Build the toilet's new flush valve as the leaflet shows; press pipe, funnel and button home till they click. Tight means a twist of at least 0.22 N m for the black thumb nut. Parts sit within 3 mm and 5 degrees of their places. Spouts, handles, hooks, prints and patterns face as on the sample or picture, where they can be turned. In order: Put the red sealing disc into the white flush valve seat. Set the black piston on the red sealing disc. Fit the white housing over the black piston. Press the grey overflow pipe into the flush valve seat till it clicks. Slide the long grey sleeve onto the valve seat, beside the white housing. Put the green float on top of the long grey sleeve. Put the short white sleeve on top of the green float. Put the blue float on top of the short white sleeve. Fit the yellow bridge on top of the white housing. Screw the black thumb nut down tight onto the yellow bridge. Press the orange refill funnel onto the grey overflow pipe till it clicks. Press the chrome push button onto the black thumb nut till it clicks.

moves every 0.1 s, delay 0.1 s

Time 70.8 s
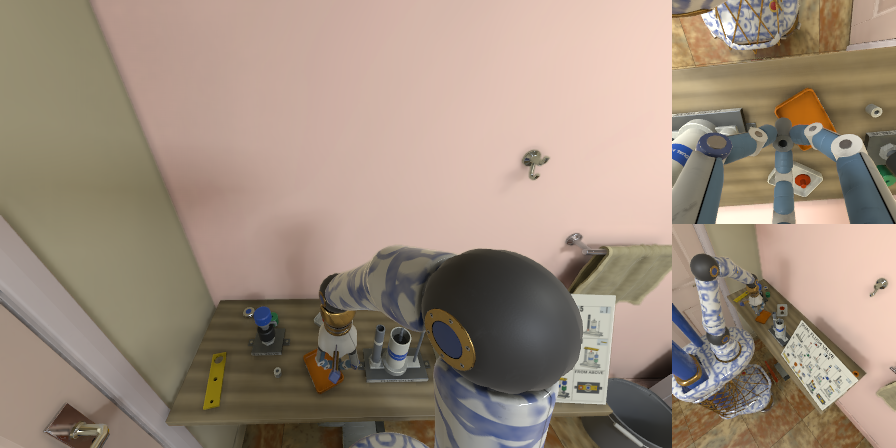C533 R502656335499600501416499554015t500484646i513507646m487507646e529539280

R545470506500485499500
R546471506500484499500
R546472508500484499500
R547475511499484499500
R548478513499484499500
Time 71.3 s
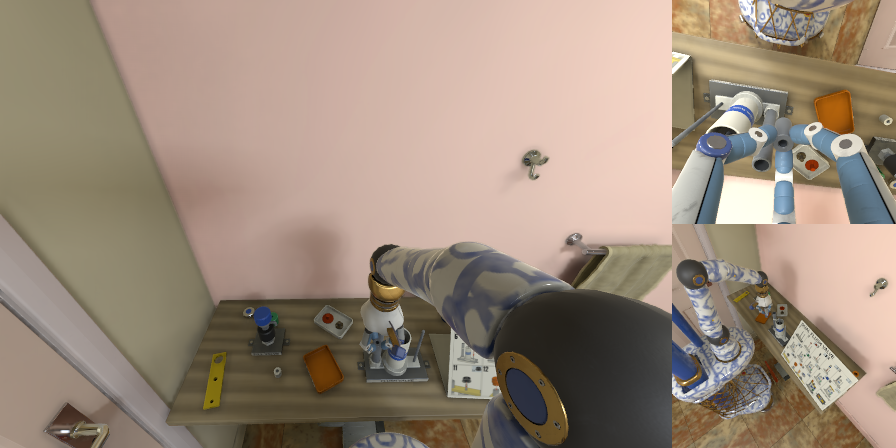C533 R525640339499600501404499530015t500484646i513507646m487508646e535537269

R549484517500485499500
R549490520500486499500
R544499521500488499500
R535507519500491499500
R522513513500494499500
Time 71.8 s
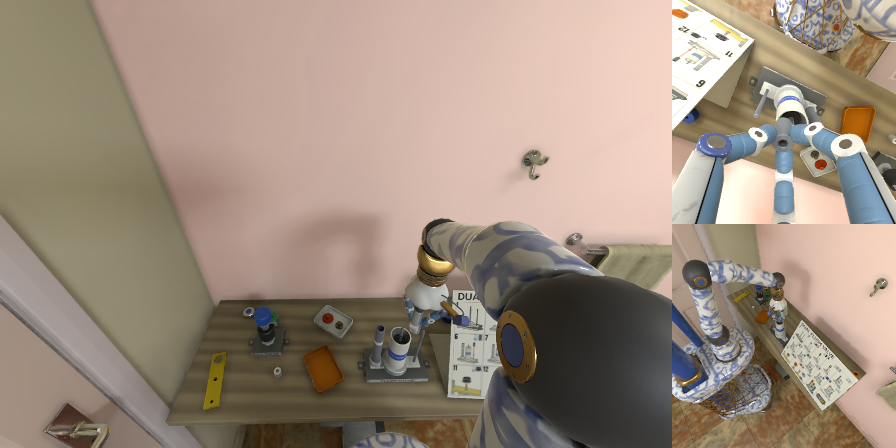C533 R550633347499600500400499504015t500484646i513507646m487508646e538538274

R511514506501496499500
R503509502501498499500
R500503500
hold
hold
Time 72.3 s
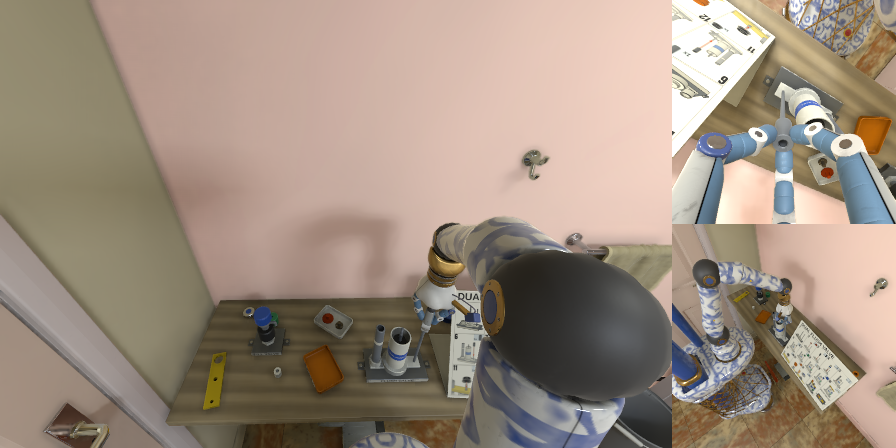C533 R556638351500600500400500497015t500484646i513507646m487508646e539539280

hold
R500502500
R501504500
R501505501
R501505500
R500506500
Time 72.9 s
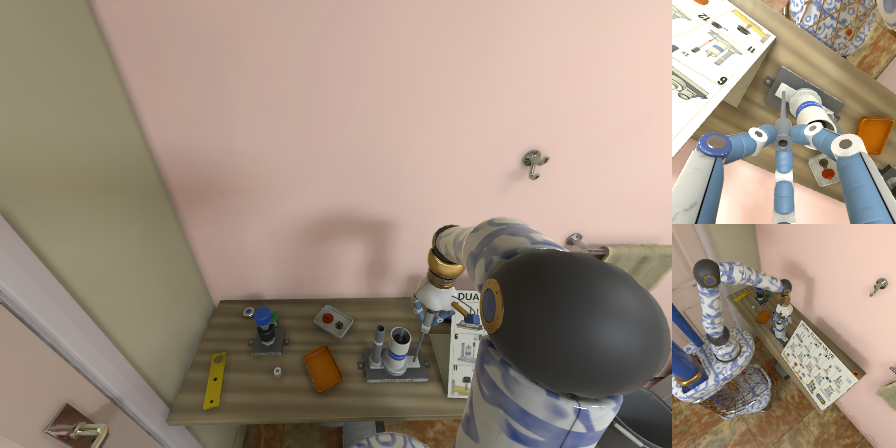C533 R556639351500600500400500497015t500484646i513507646m487508646e539539281

R500506500
R500505500
R500505499
hold
R500501500
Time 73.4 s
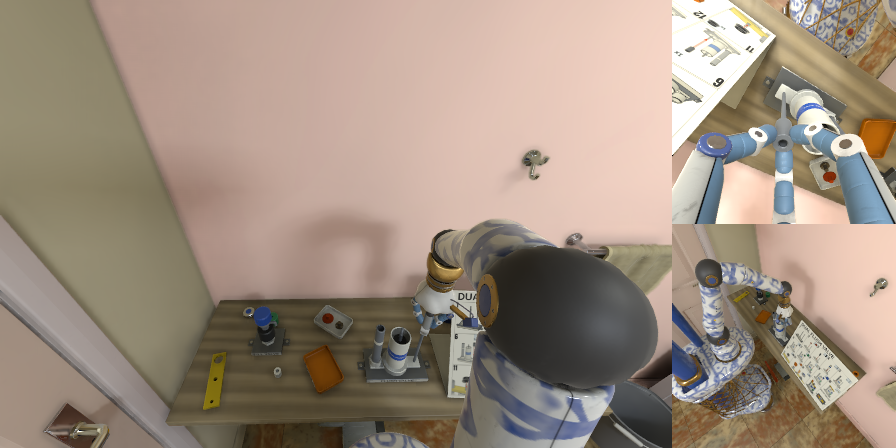C533 R556642351500600500400500497015t500484646i513507646m487508646e539539282

hold
hold
R500508500
R500517500
R500526500
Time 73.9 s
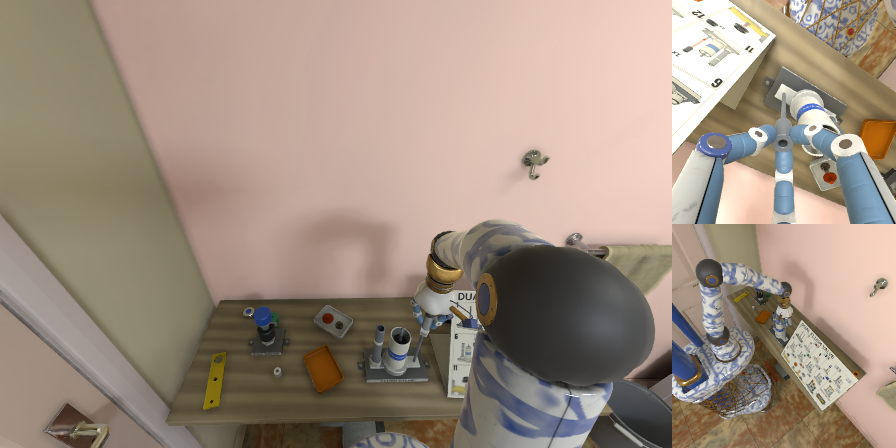C533 R556644351500600500400500497015t500484646i513507646m487508646e539540283

R500530499
R500532499e498507520
R500532499
R500533499
R500531499
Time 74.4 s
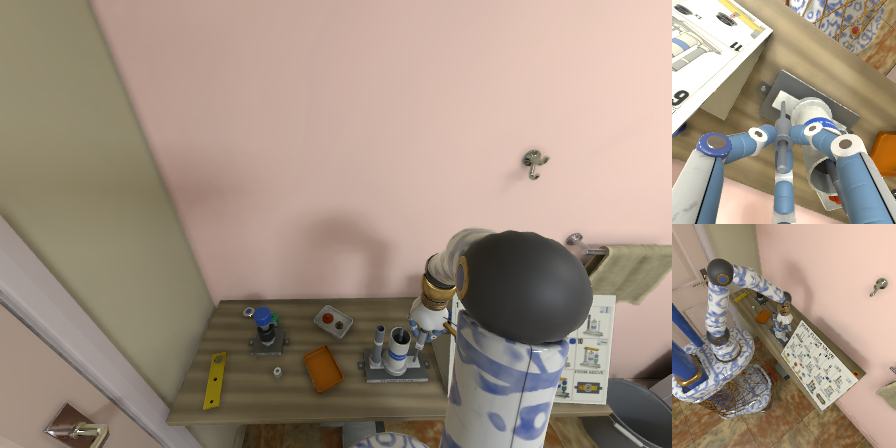C533 R556659351500600500400500497015t500484646i513507646m487507646e539543293

R500525499
R500518499t500512494i486490492m516493491
R500511499
R500506499t500510496i490492494m513494494
Rt500503499i496497498m504498498
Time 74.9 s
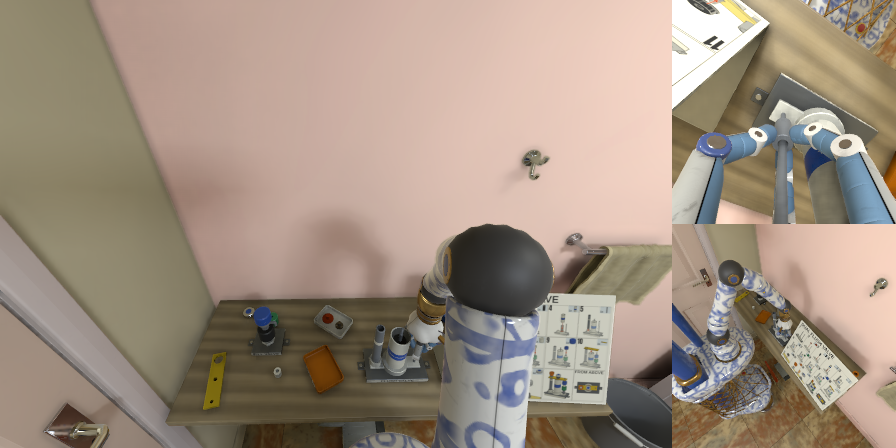C533 R556671351500600500400500497015t500484646i513507646m487508646e540547301

Rt500499500i500501500m499500500
Rt500499500i501501500
Rt500498500i502501500m499501500
Rt500498499m499501499
Rt500494499i506503499m495503499
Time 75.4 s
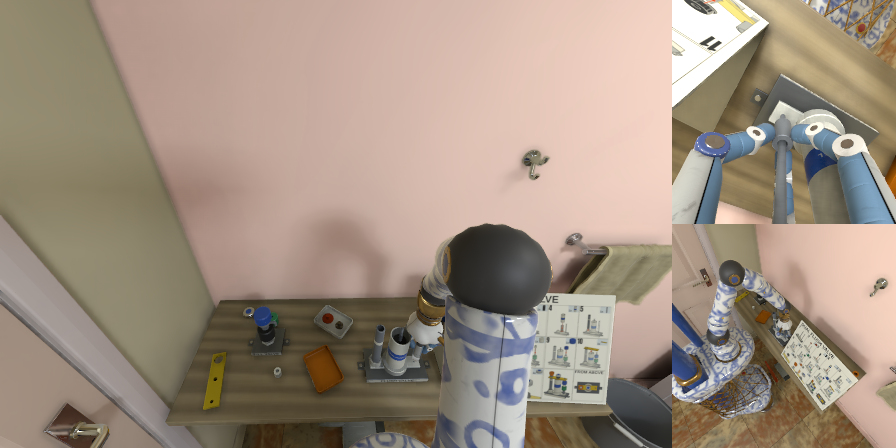C533 R556672351500600500400500497019t500481647i514508647m484508647e540547301

Rt500494500i506504500m494504500
Rt500496500
Rt500499501i503502501
hold
hold
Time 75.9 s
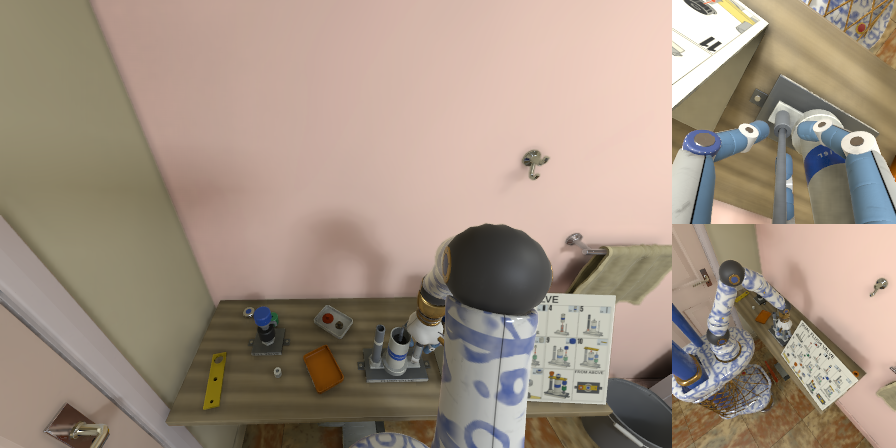C533 R556672351500600500400500497033t500475646i520512647m479512647e540547301

hold
R500490500
R500478501
R499464501500498500500
R497454503499495500500
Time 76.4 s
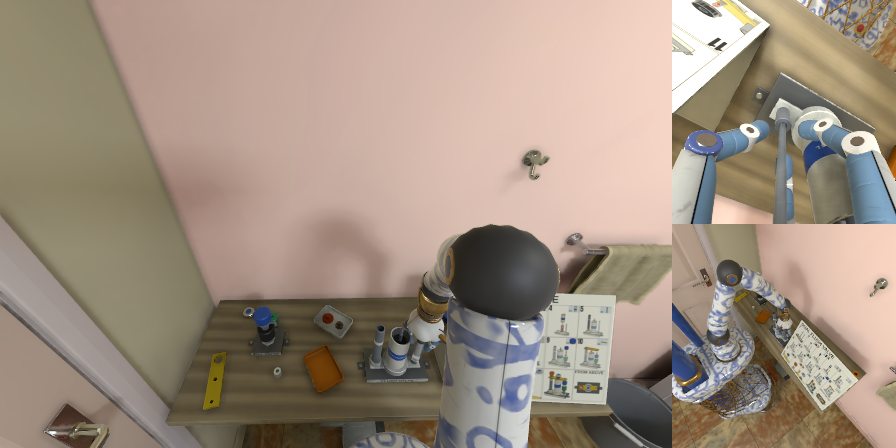C533 R556667351500600501400500498033t500475647i521512647m478513647e540545298

R494448507499490500500
R490447510499486500500
R482453516499483501500
R472462521499481501500
R461478524499479501500
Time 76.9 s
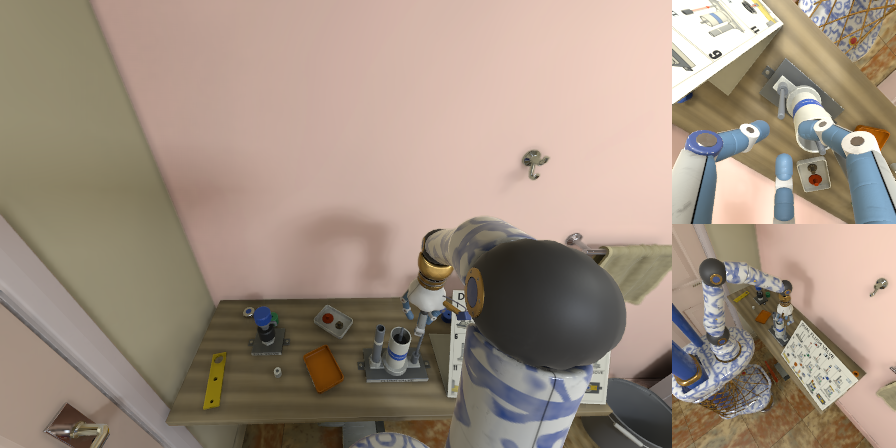C533 R551642355500600500402500479033t500475647i521512647m478513647e538540286

R453493525499478501500t500498500i502501500m498501500
R449507523499478501500t500492500i507504500m494504500
R448514522499478501500t500488500i510506500m490505500
R449518520500478501500
R450521519500477501500m495503500
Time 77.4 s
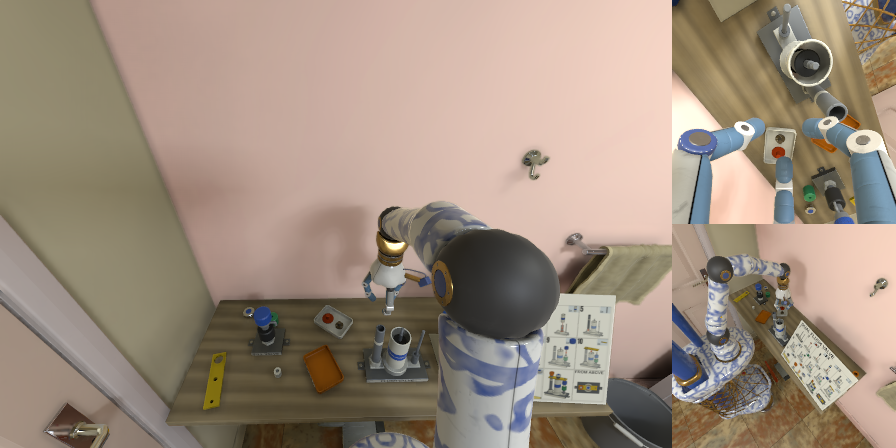C533 R528639367500600497418498443046t500468647i526515647m473516647e533544294

R450522519500477501500e482516527
R451522519500477501500e480519528
R450521519500478501500
R450521519500479501500
R449520518500480500500
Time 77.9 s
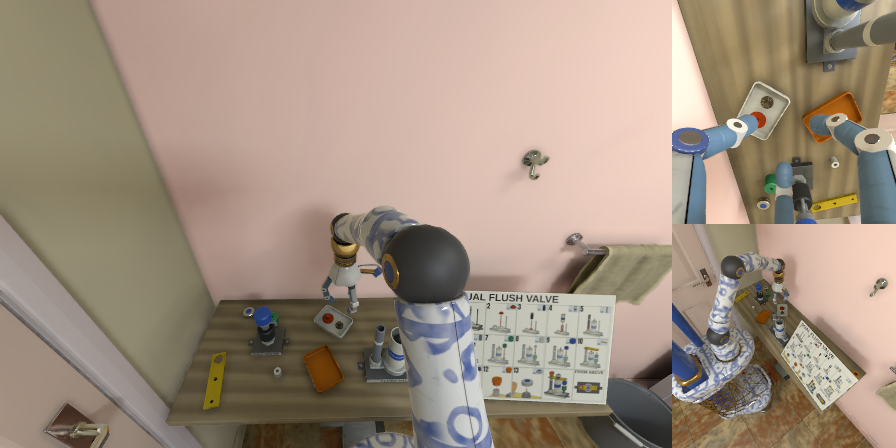C533 R502650377500600496447497415057t500463647i531518647m468518647e524553309

R449519517500480500500
R447517515500481501500
R447515513500484501500
R445512510500489500500
R445511507500493500500
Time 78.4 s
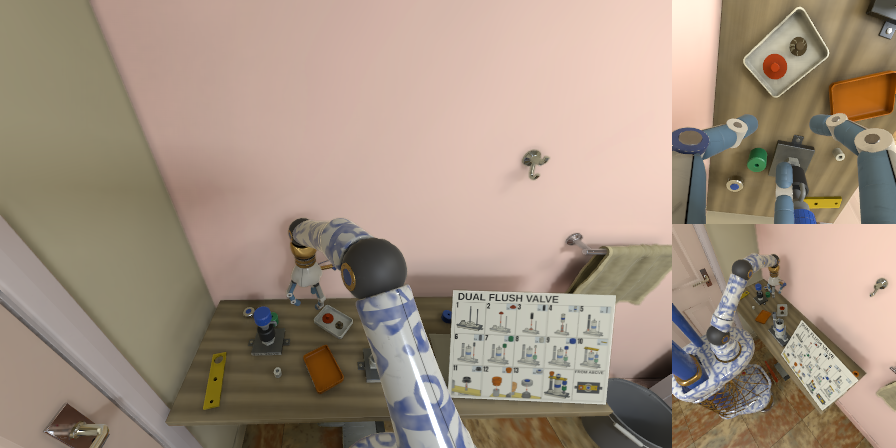C533 R474659385502600495479495402057t500463647i531518647m468518647e511568322

R445513503
R448518501
R457525499
R469530499
R484527500501500501500
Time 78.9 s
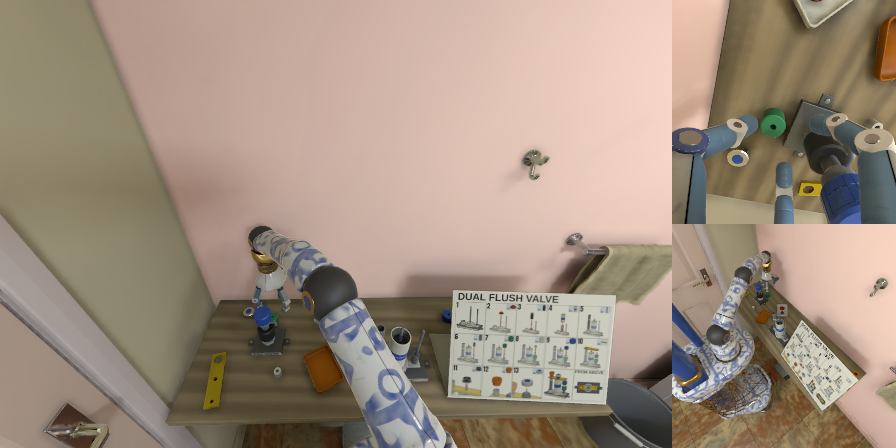C533 R448668386503600494485495401057t500463647i531518647m468518647e495589327

R494520500
R499510500
hold
hold
hold
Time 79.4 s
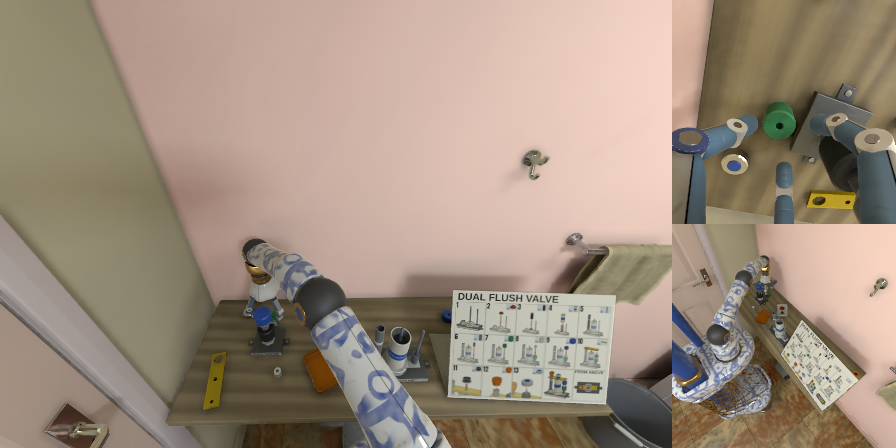C533 R443677386502600495485495401057t500463647i531518647m468518647e491595328

hold
R500505502
R500511503
R500516503
R500518501
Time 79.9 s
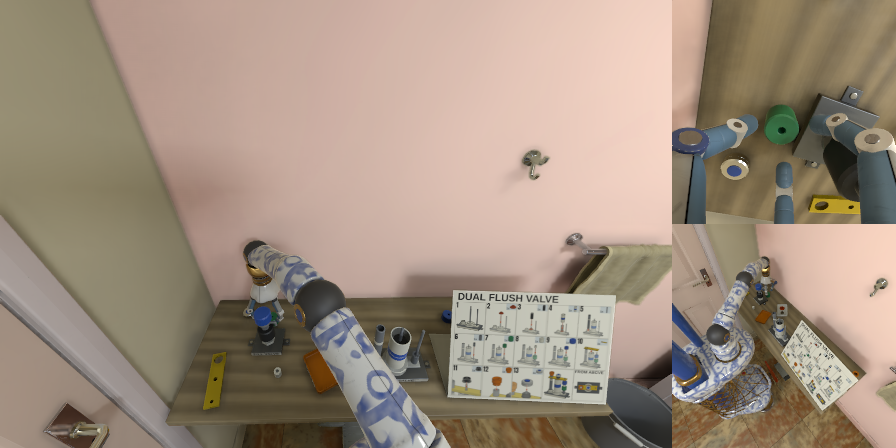C533 R443680387502600495485495401057t500463647i531518647m468518647e491597328

R500516500
R500511499
R501506500
hold
hold
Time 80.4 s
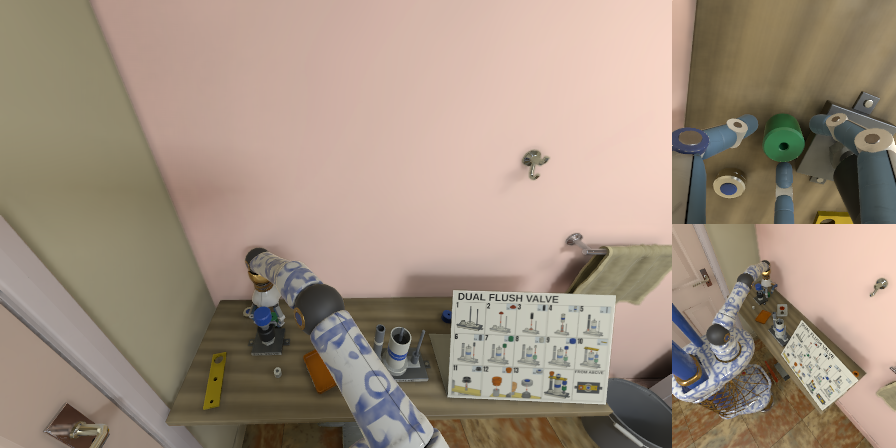C533 R443686387502600495485495401057t500463647i531518647m468518647e491601329

Rt500503500i497498500m503498500
Rt500506500i495497500m505497500
hold
Rt500506500i495497500m505497500
Rt500506500i495497500m505497500
Rt500506500i495497500m505497500
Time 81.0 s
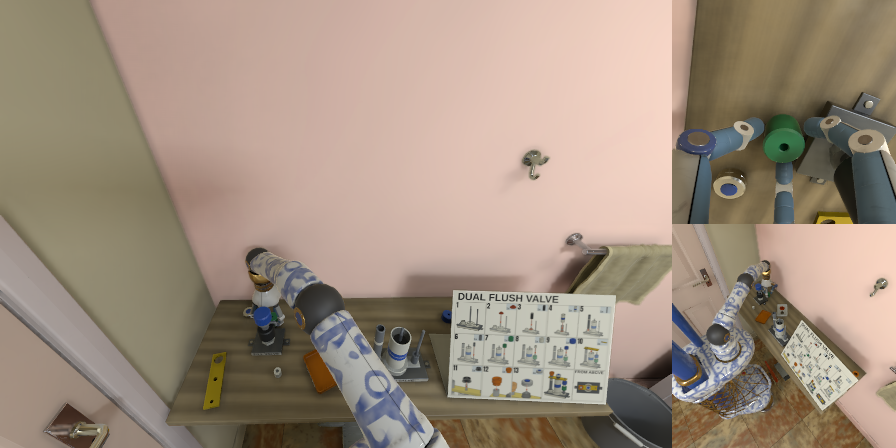C533 R443686387502600495485495401043t500471647i526515647m474515647e491601329

Rt500506500i495497500m505497500
Rt500503500i495497500m502499500
Rt500505498i493496497m506496497
Rt500510496i487492494m513492494
Rt500514494i483490491m518490491
hold
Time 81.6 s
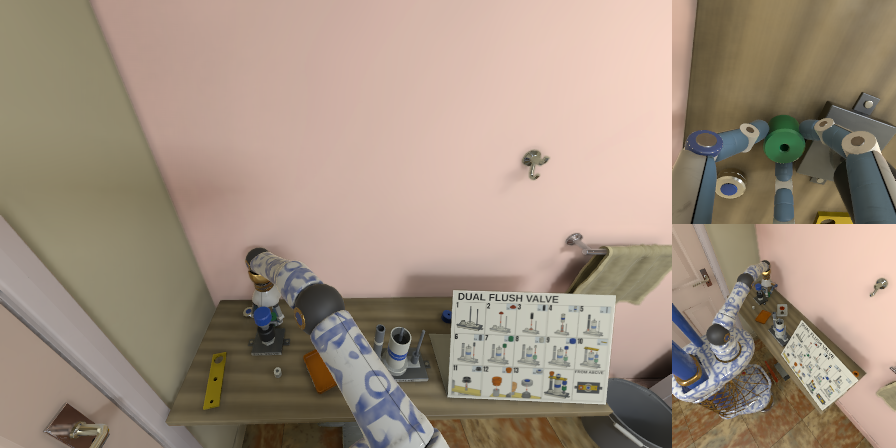C533 R443686387502600495485495401035t500475647i521512647m477513647e491601329

hold
R506493500
R514485499
R528480499e516465497
R540478498e522459496
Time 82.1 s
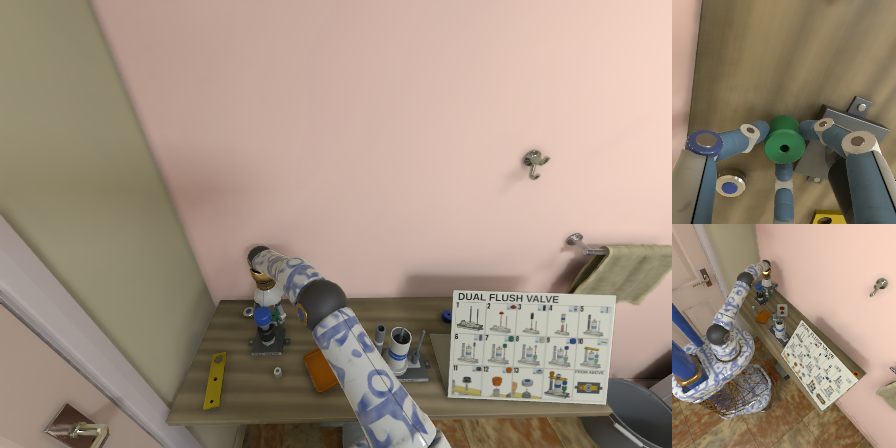C533 R446683387502600495485496401034t500476647i521512647m478513646e493596329

R549478498
R552479497500501500500
R553480497499507500500
R553480496499514499500
R553480495499520499500
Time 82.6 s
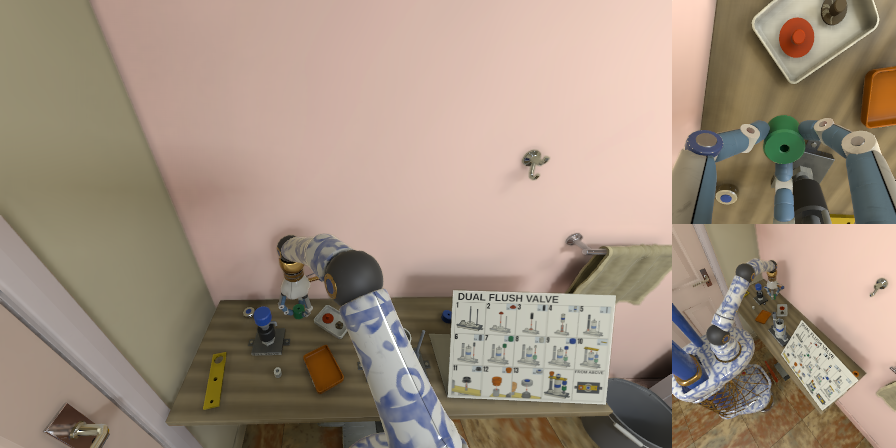C533 R470672386501600496482496402034t500476647i521512647m478513646e508575326

R553480494500524499500
R553480492500527500500
R551479490499529500500
R550478488499529500500
R550477486499529499500e515478477
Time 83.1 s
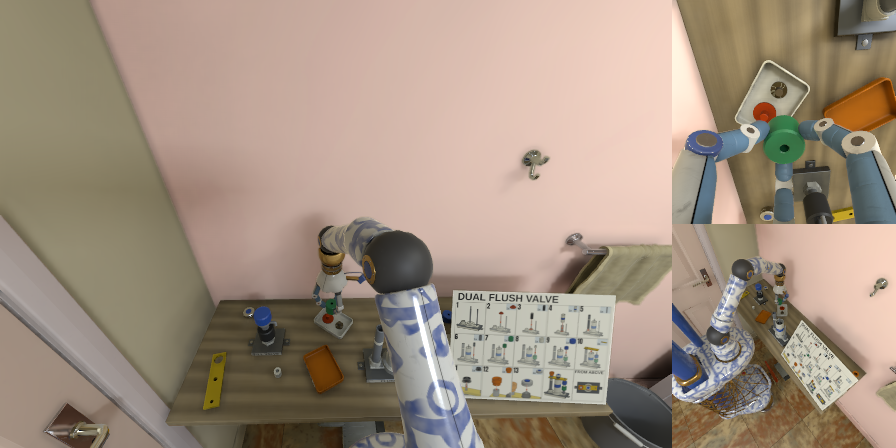C533 R497662382499600495441496419034t500476647i521512647m478513646e521560318

R549476483499530499500
R546475481499530500500
R545474480500529500500
R545474479500527499500
R545474477499526499500
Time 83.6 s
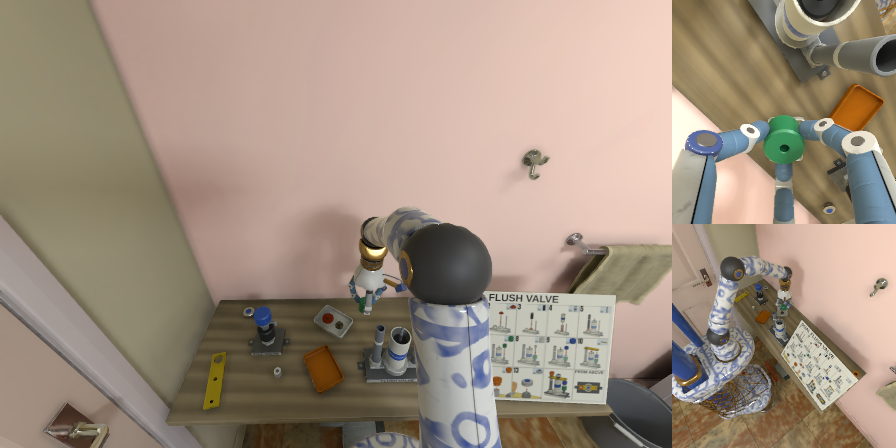C533 R522649373496600497408495461034t500476647i521512647m478513646e530549304

R544475475499523500500
R544479473499517500500i484492492m517490492
R543483471499511499500
R539491471499506499500
R533499472
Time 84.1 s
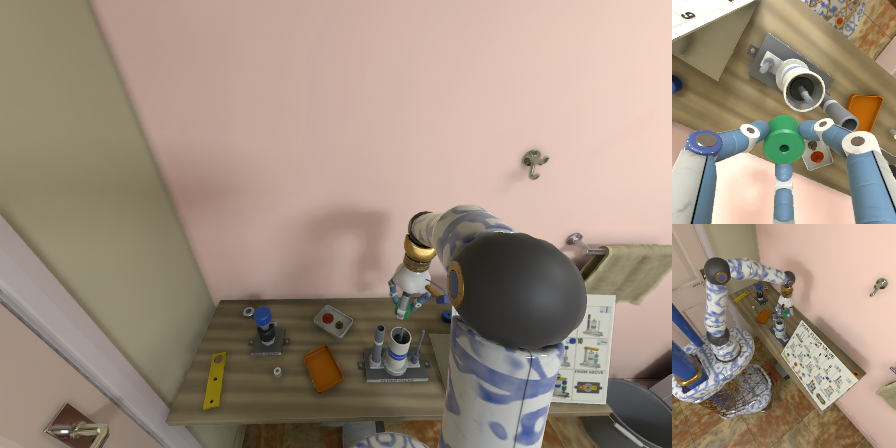C533 R546638360495600498400495496034t500476647i521512646m477513646e537541289

R522506479
R513509487
hold
R502502499
hold
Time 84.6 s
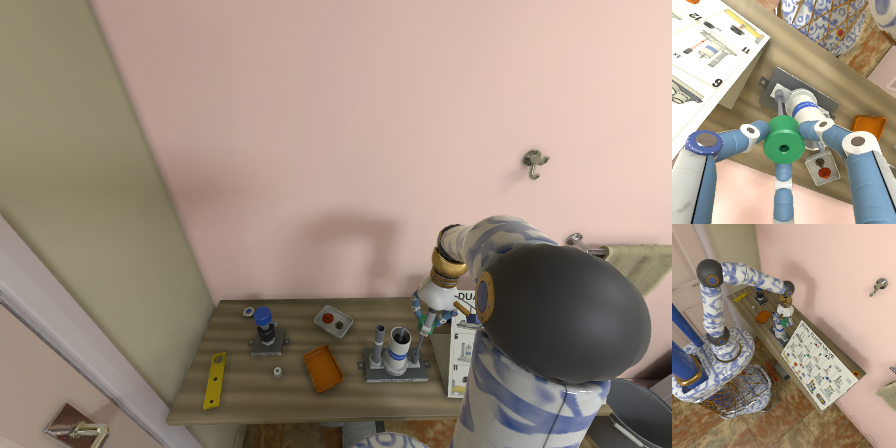C533 R556640351495600497400495498034t500476647i521512646m477512646e539540283

hold
R500500500
R500502500500500499500
R500504500501500498500
R500505500
R500505500
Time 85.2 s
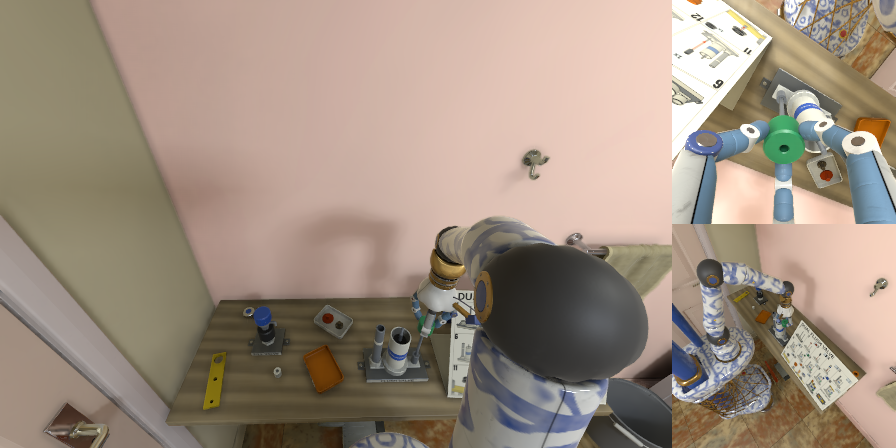C533 R557641351497600498400497498034t500476647i521512646m477512646e539540283

R500505500
R500504500
R500504500
R500504500
R500505500
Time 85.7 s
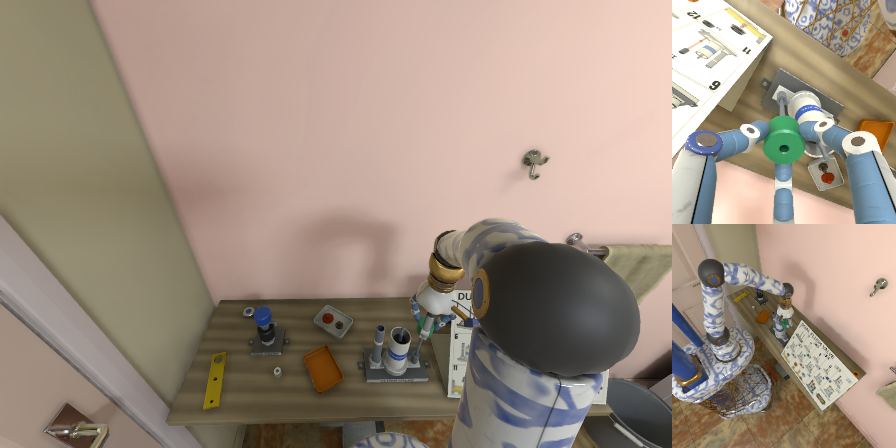C533 R557644351497600498400497498034t500476647i520512646m477512646e539540284

R501505499
Rm517492492
hold
R500500499
hold
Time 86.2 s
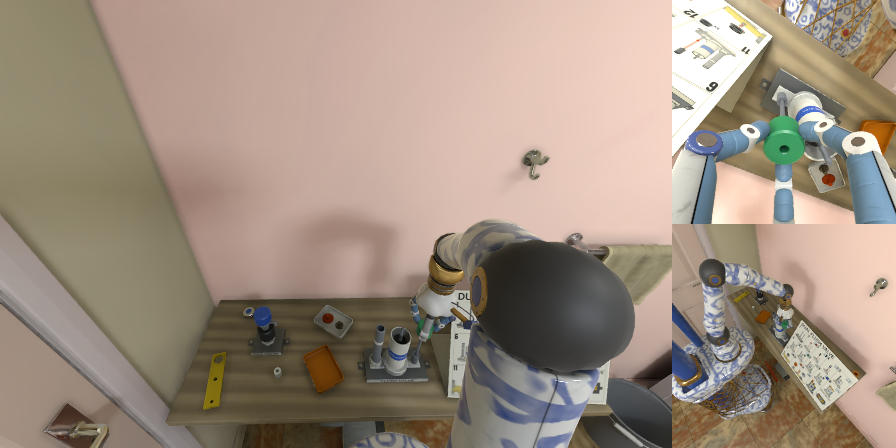C533 R557645351497600498400497498034t500476646i520513646m477513646e539540285

R500501500
R500507500
R500515500
R500522500
R500527500
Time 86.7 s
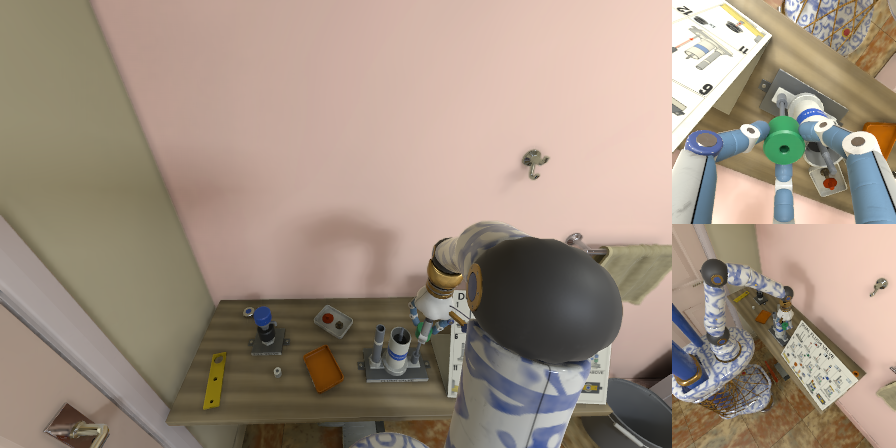C533 R557649351497600498400497498034t500476646i520513646m477513646e539541287

R500529499
R500530500
R499529500
R499528499
R500522499t499513494i486491493m518491492
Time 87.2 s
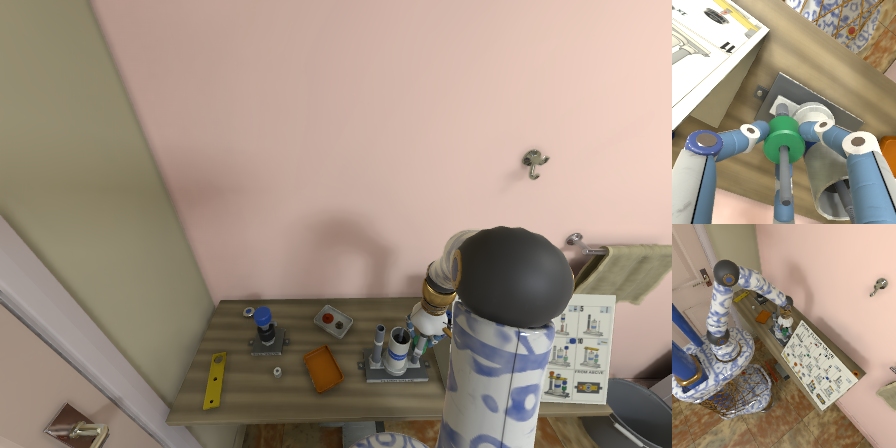C533 R556665351497600498400497498034t500476646i520513646m477513646e540544296

R500516499e499506512
R500509500e498504508
R499504500t499510496i489493495m514493495
Rt500503499i496498499m505498499
R500500499t500499500i500501500m499500500
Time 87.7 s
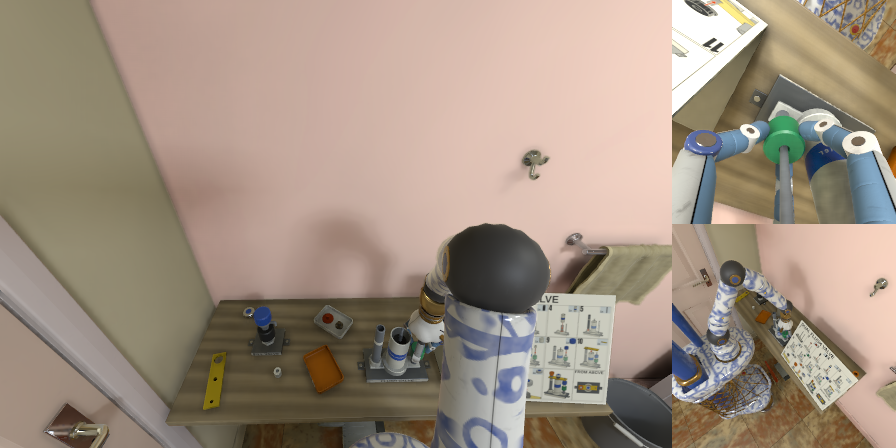C533 R556671351497600498400497498034t500476646i521512646m477513646e540547302

Rt500499500i501501500
R500500500t500499500i501501500m499501500
Rt500498500i502501500m499501500
Rt500494500i505503500m496503500
Rt500493500i507503500m494504500
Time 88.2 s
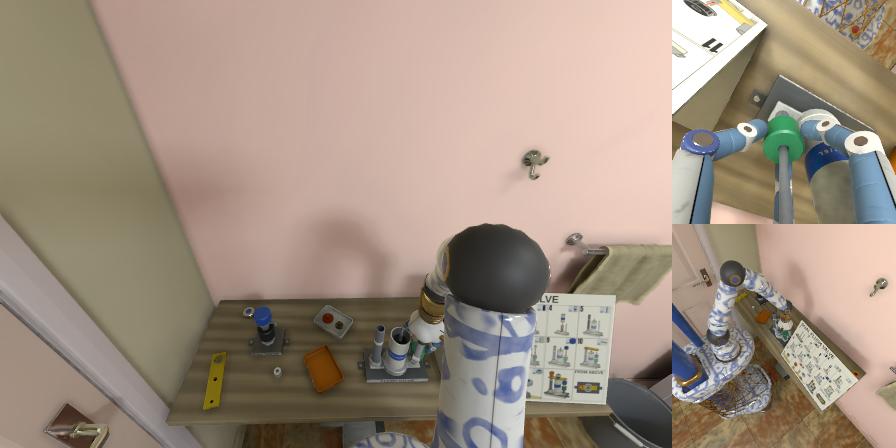C533 R556671351497600498400497498040t500473647i523514647m474514647e540547302

Rm497502500
hold
hold
hold
R500491500
R500480500
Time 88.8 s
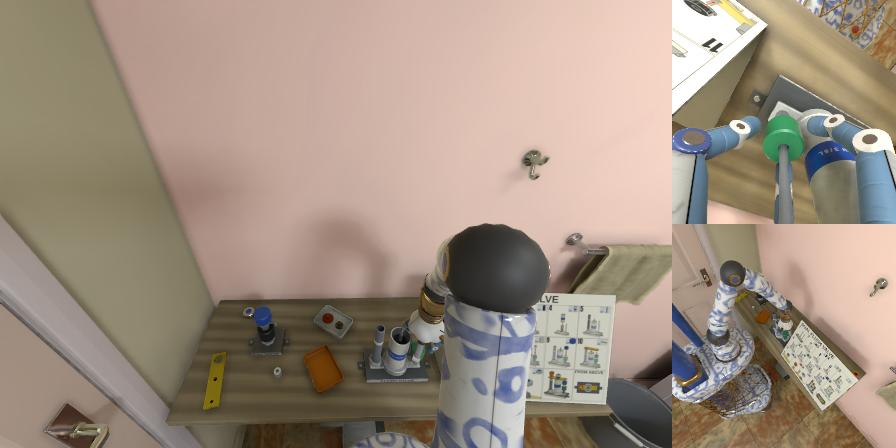C533 R556671351497600498400497498052t500466647i529517647m470517647e540547302

R499466500500499500500
R498456500
R494450500500498500500
R488449499500498500500
R476456497500498500500
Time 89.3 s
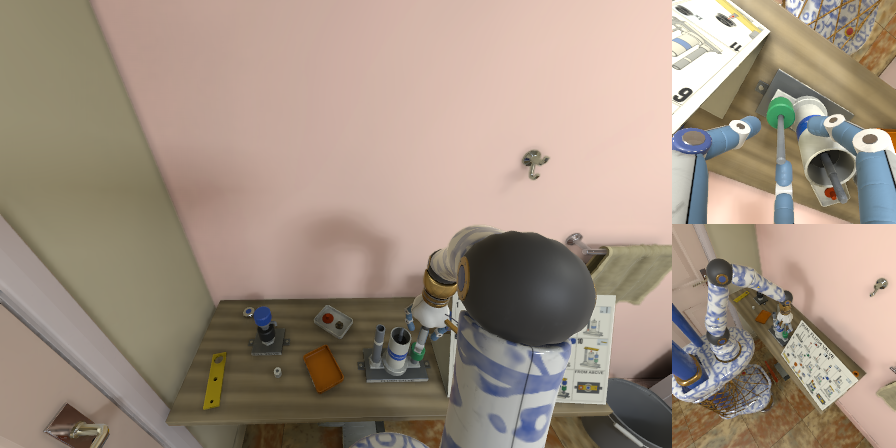C533 R555653351498600499400498496052t500466647i529517647m470517647e539542289

R465465495500498500500
R455477493499498500500
R450487491499498500500t500503500i498498500m503498500
R447496490500497500500t500505500i496497500m505497500
R446501490500497500500t500505500i496497500m505497500
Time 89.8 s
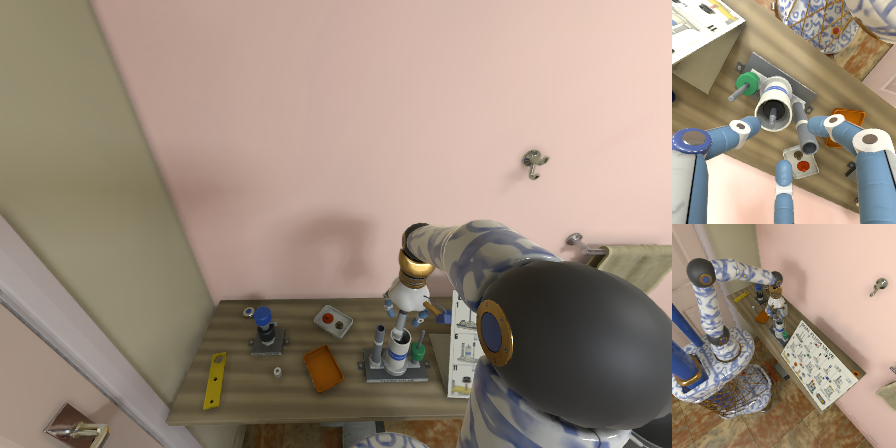C533 R537637348499600499400499492051t500467647i529517647m471517647e536538276

R446506492500497500500t500501500i498499500m502499500
R447511493t500505499i494497498m507496498
R448516495500498501500t500502500i498499500m501499500
R450520496500497501500t500504499i495498499m505497498
R451524498500497501500t500499501i501501501m498501501
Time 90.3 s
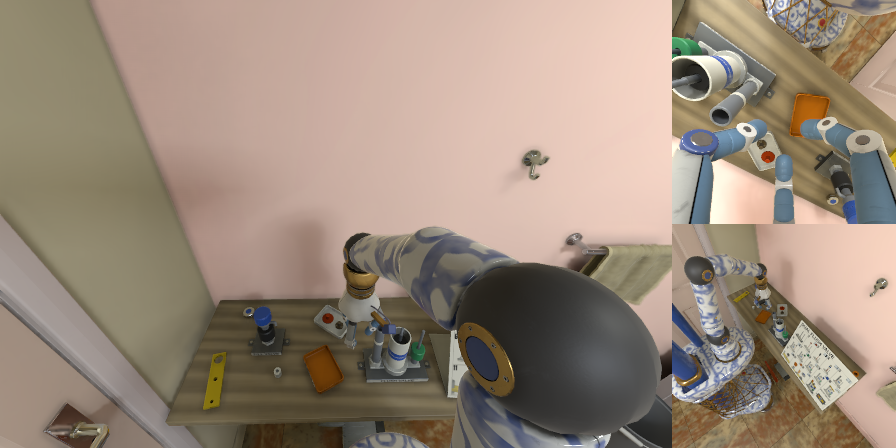C533 R509641343500600499401500488036t500474646i523513646m478512646e531538277

R452527499500498501500
R453529500501498501500
R455530501501498500500m499501500
R456532502501498500500
R457534503501498501500e469518525
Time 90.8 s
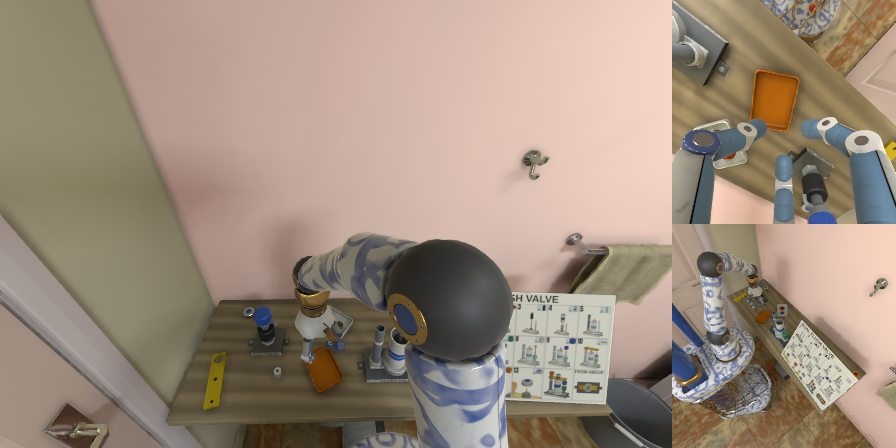C533 R484655343500600499401500484038t500473647i523514647m477513647e520543290

R457534503501498501500e467521523
R459534502501498501500e468523521
R463532502e471523518
R470529502500499501500
R480523501
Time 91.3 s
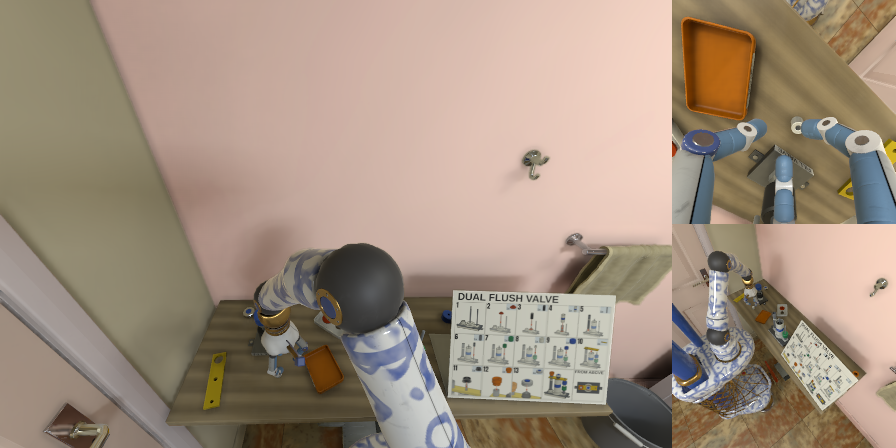C533 R462672343500600500402500481039t500473647i523514647m476514647e504554301

R489516500
R496508500
hold
hold
hold
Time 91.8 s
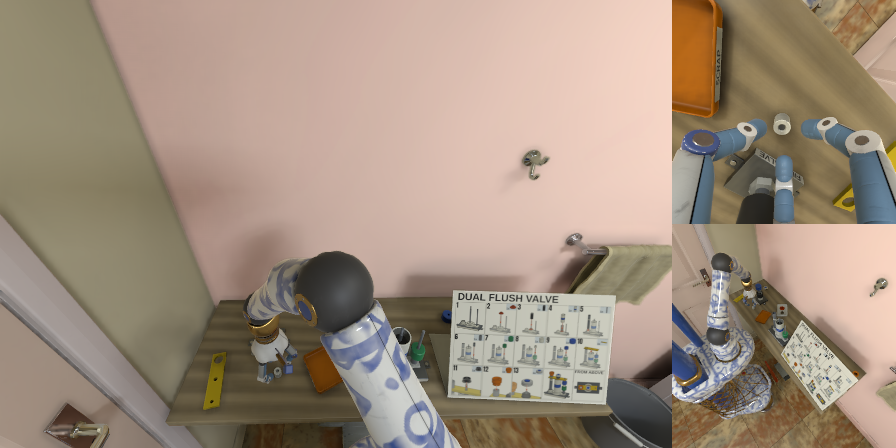C533 R456680343500600499402500480039t500473647i523514647m476514647e498560305

R500505501
R501510501501500500500
R501515501
R501517500
R500516500
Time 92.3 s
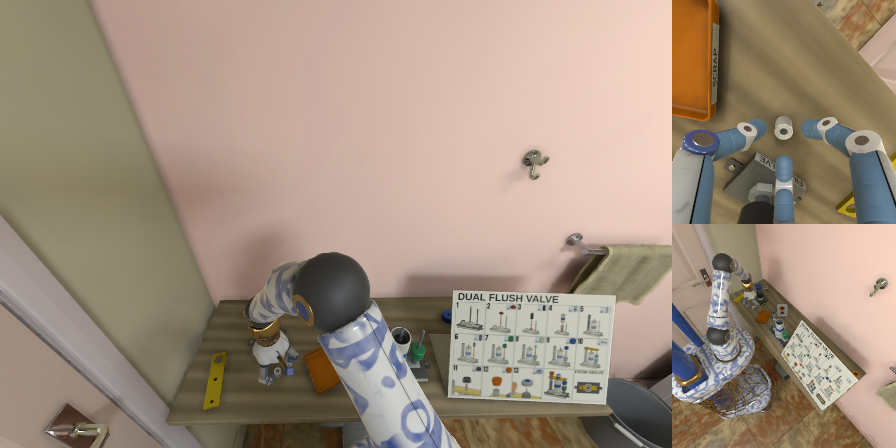C533 R456684344500600500402500480039t500473647i523514647m476514647e497561306

R500511500
hold
R500501500
Rt500504500i498498500m502499500
Rt500506500i496497500m504497500
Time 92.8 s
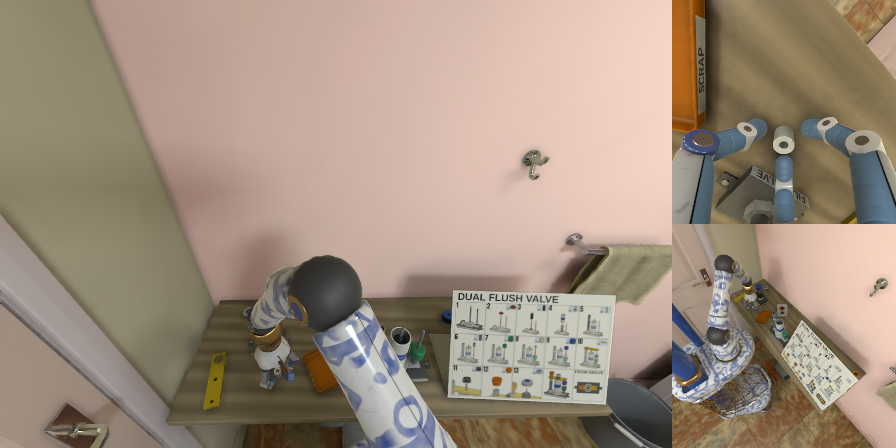C533 R456689344500600500402500480039t500473647i523514647m476514647e495564308

Rt500506500i496497500m504497500
Rt500506500i495498500m504497500
Rt500506500i495498500m505498500
Rt500506500i495498500m505498500
Rt500506500i495497500m505498500
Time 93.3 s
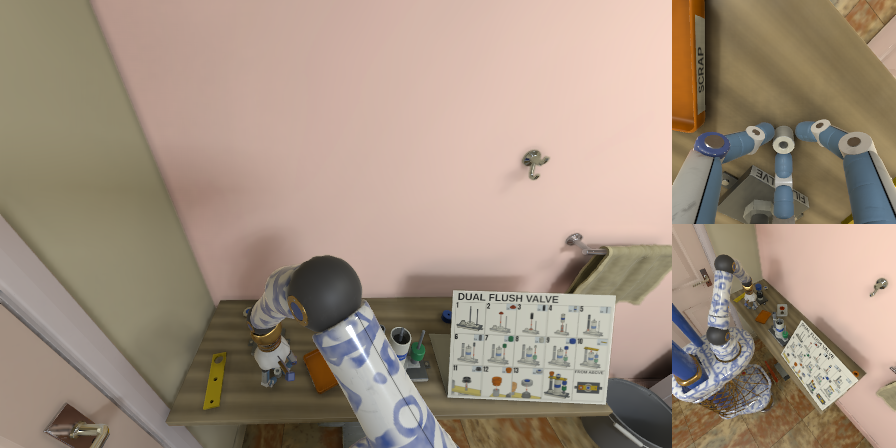C533 R456689344500600500402500480024t500482647i518510647m482510647e495564308

Rt500506500i495497500m505497500
Rt500502499i499499499m501499499
Rt500506497i493495496m507495496
Rt500511494i487492492m513492492
Rt500514492i483490490m517490490
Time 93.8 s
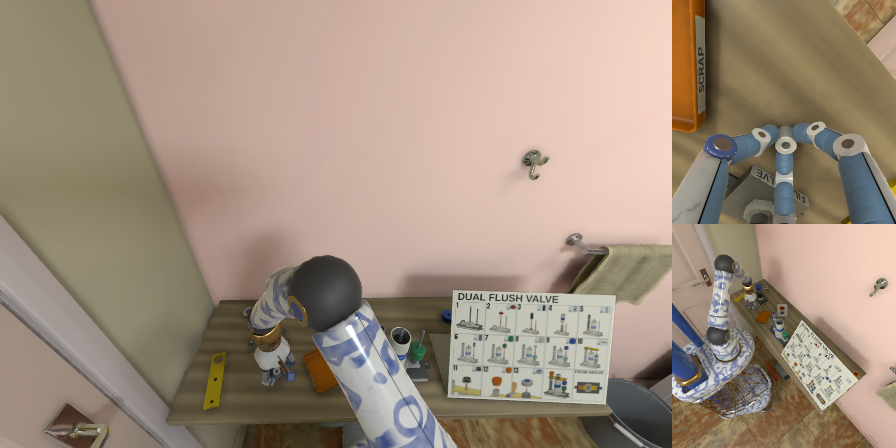C533 R456688344500600500402500480016t500486647i515509647m485509647e495564308

hold
hold
R504492500t500512494
R509484501
R521477501
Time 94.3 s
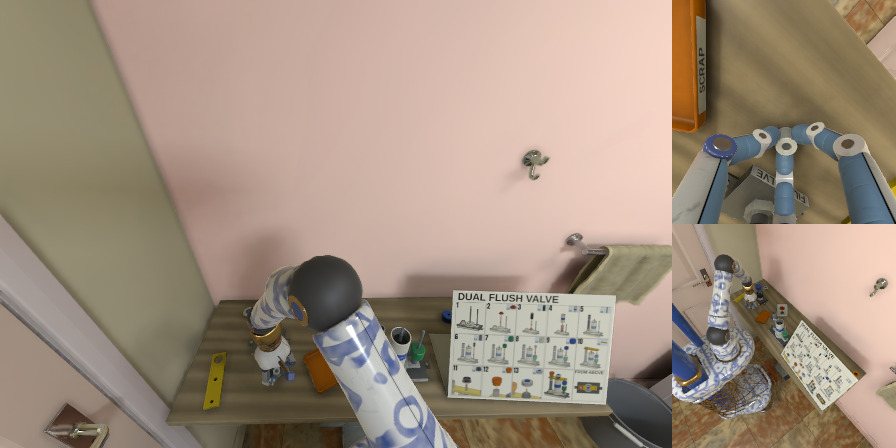C533 R457688344500600500402500480014t500488646i514509646m486509646e496563307

R533474501
R541473498
R545474495500501500500
R546476489499502499500
R545478485499503499500
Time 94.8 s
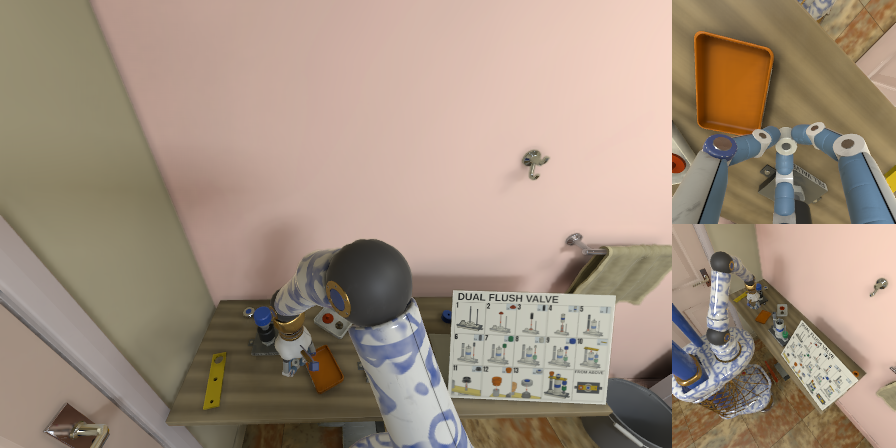C533 R473675343499600501402499481014t500487646i514509646m486509646e510552301

R545478482500504499500
R544478480500504499500
R544477480499504499500
R544476483499504500500
R545475488499504500500
